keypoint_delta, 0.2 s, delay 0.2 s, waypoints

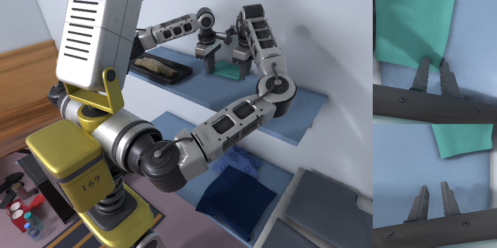R 204 377 753, 7 98 16, 64 -17 75, 22. L 91 415 886, 14 98 11, -63 17 -76, 19. Base. Camera 873, -2 63 78, 100 3 0

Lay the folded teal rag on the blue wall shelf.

L501505501500501500500500500 B499500500
